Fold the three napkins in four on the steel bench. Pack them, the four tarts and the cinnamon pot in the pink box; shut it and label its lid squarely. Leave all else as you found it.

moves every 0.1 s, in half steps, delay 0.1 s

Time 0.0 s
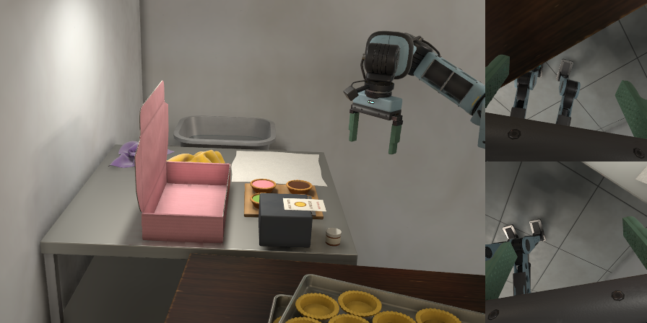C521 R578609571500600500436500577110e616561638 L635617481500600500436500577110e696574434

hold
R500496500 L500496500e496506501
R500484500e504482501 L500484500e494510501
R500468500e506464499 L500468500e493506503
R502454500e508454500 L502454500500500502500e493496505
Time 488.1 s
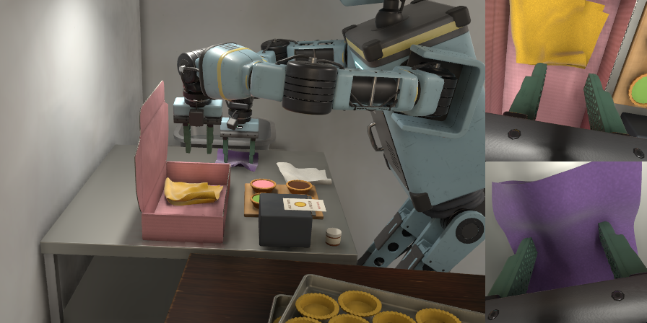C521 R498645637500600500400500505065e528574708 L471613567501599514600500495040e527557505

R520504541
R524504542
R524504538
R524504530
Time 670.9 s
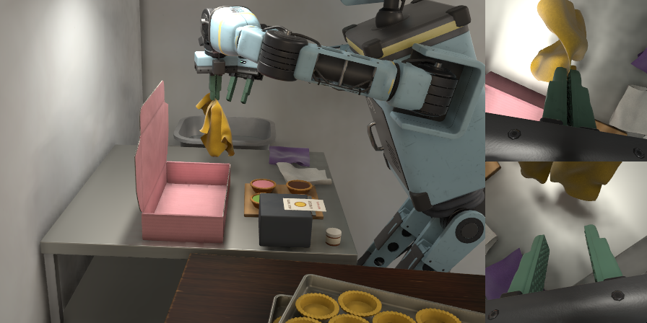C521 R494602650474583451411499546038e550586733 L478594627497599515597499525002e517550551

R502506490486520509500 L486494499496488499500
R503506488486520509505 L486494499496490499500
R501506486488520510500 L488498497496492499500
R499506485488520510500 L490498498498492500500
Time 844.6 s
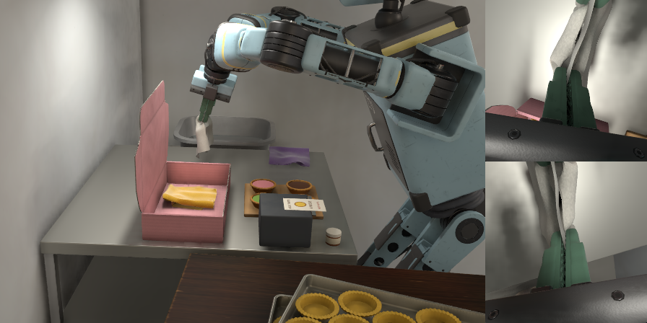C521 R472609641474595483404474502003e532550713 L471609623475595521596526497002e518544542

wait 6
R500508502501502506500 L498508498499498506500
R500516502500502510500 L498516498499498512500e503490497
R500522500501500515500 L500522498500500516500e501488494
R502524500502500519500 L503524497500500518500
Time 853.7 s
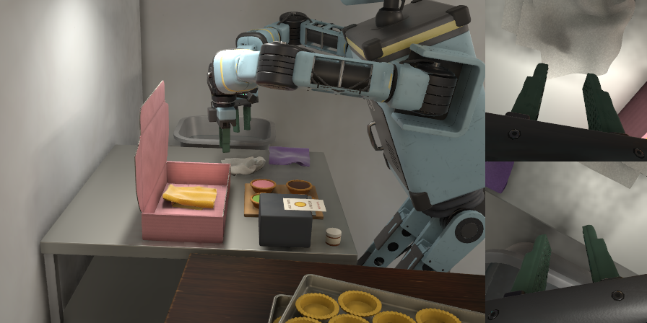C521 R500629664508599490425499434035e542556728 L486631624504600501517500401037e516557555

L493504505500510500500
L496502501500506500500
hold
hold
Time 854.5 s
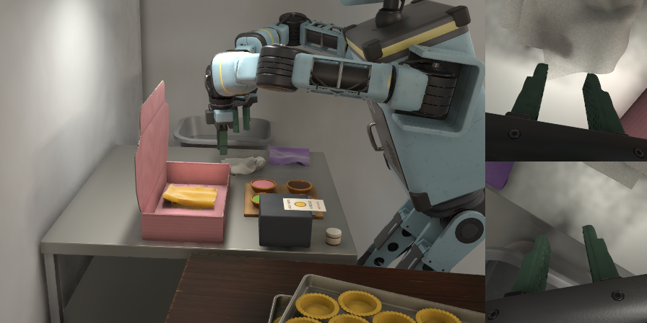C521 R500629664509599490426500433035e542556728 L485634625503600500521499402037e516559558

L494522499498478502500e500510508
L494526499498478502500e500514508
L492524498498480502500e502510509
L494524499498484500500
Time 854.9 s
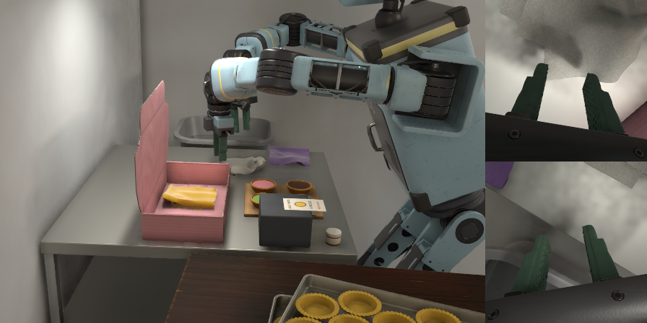C521 R499629664509599490426500433035e542556728 L483638625502600498535498406037e516561559

L496522499500488500500
L498522500500492500500
L498518500500494502500
L500518500
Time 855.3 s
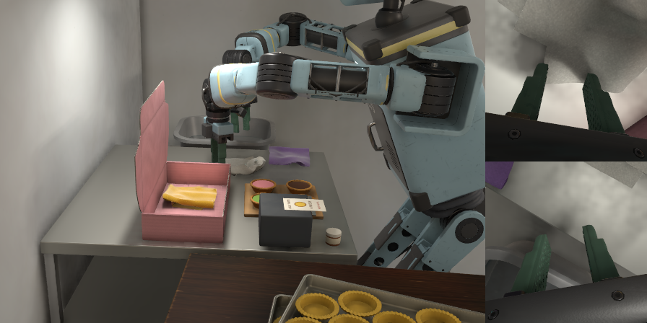C521 R499629664509599490426500433035e542556728 L482643625502600498542497409037e517563561

L500516500500500500500
L498510500
L500506500500500500497
L500504500500500500492
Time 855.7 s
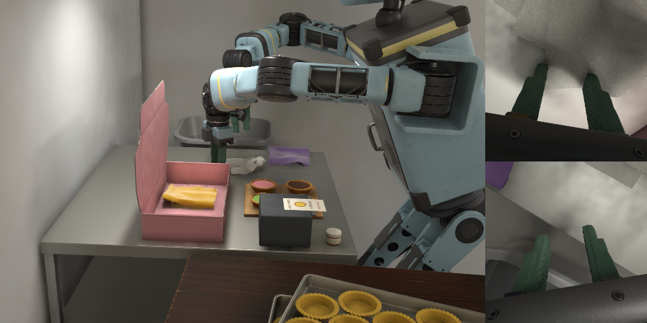C521 R500629664509599490426500433035e542556728 L482645625502600498543498410037e517565561

hold
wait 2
L500504500500500500504
hold
L500504498500500500497
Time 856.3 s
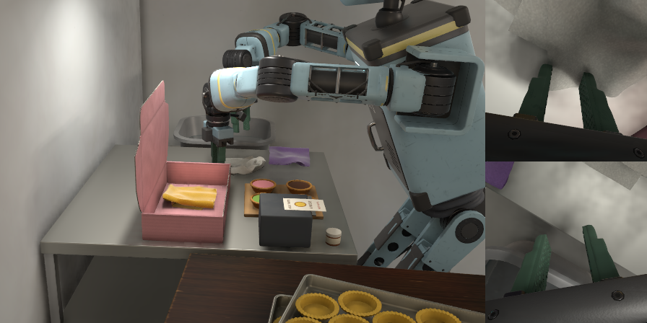C521 R500629664509599490426500433035e542556728 L482645625502600498543498410030e517565561

hold
hold
hold
L500504500498500500495
hold
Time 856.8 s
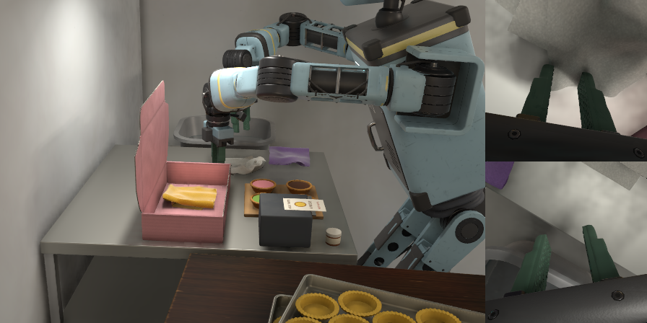C521 R500629664509599490426500433035e542556728 L482645625502600498543498410027e517565561

hold
hold
L500504500500500500496
hold
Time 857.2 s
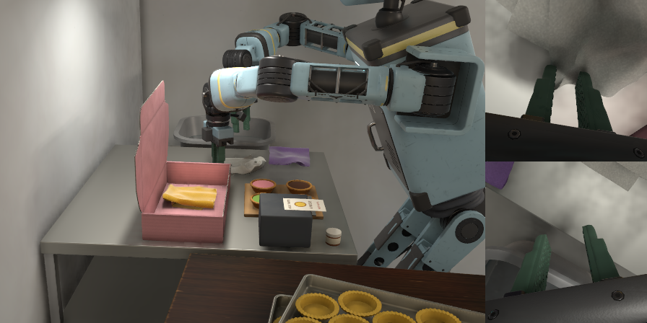C521 R500629664509599490426500433035e542556728 L482645625502600498543497410018e517565561

L500504500500500500495
hold
L500504498500500500497
hold
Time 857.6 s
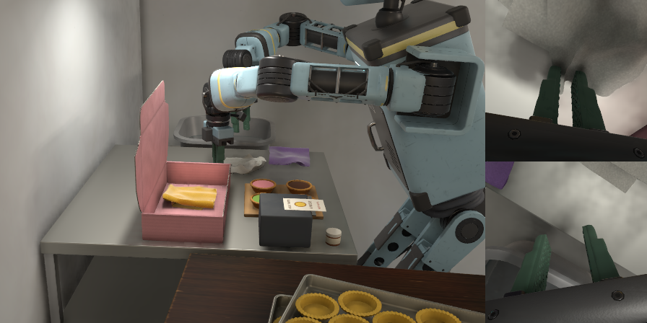C521 R500629664509599490426500433035e542556728 L482645625502600498543497410010e517565561

hold
L500504500500500500497
hold
L500504500500500500495
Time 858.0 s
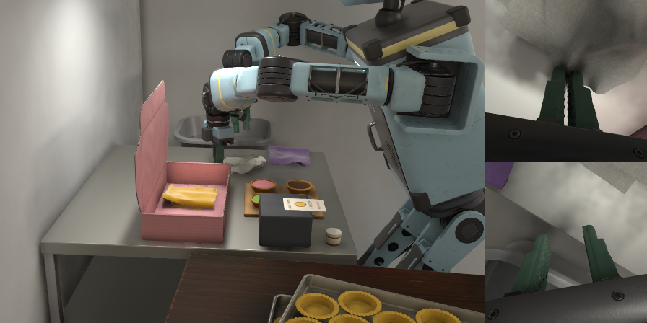C521 R500629664509599490426500433035e542556728 L483645625502600498543497410005e517565561

hold
hold
L500502498
L500500498
L500494500
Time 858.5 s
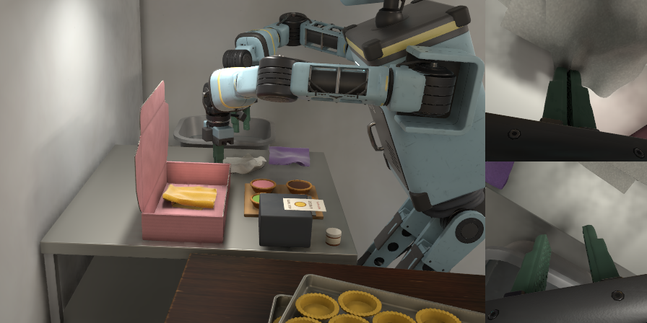C521 R500629664509599490426500433035e542556728 L483645625502600498543497410002e517565561

L502484500
L506474499
L506470499
L506472501e501476496
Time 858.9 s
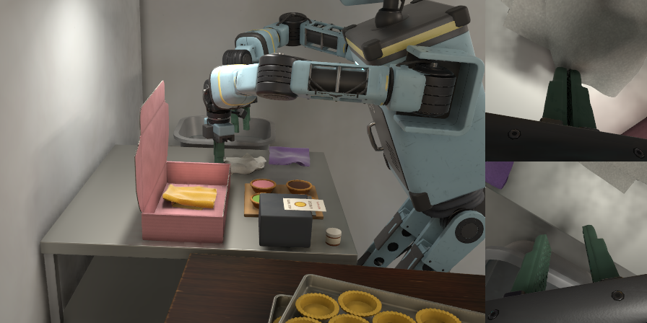C521 R499629664509599490426500433035e542556728 L483642625502600498543497410002e517563560

L504480501
L502488500
hold
hold
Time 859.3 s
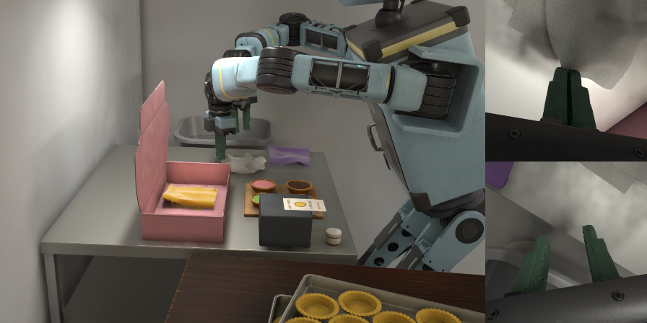C521 R499629664509599490426500433035e542556728 L484637625502600498543497410002e517560560

hold
R498500498500496500500 L505496497502496498500
R495500495502492500500 L508492492505490495500
R493502492502488500500 L511490488506486493500
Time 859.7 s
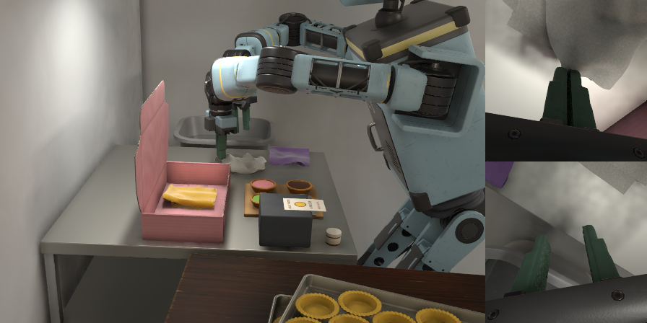C521 R499629664509599490427500432035e542556728 L485637624503600499545498411002e517559559

R494502490502486500500 L513490487506482493500
R494502490502484500500 L516488485508480493500
R492500488502482502500e489494485 L518486485508478492500
R491500486500480502500e487494483 L518486485508476490500
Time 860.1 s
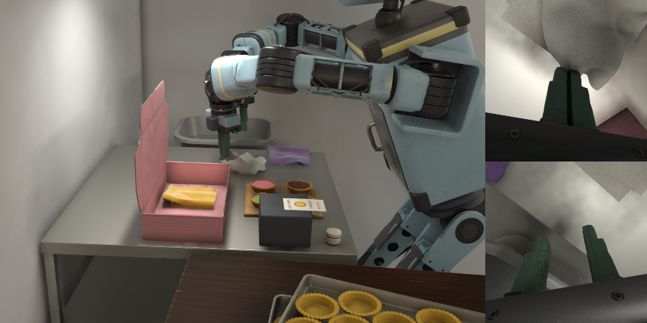C521 R498629662509599493435501424035e539556725 L487634621507600505557500418002e516558552

R491500486502482502497 L518486485510476490500
R491504486502482500500 L518490483510476490500
R491502484502482500500 L518490485508476490500
R494502482502484502500 L517492487510476492500e502494462
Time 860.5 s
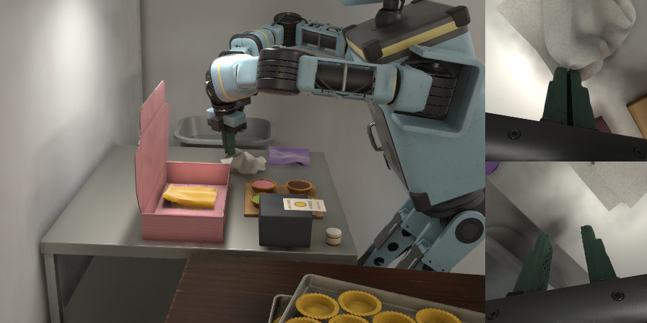C521 R495630659509599495448501415032e536556720 L492631617514598514572500431002e516557541

R494502482499484504500 L519494490510474494500e505490460
R492504480500482502500 L519494488512472492500e506496456
R491504476502482502500 L519494488512472492500
R491506474502482502500 L519496486512472492500
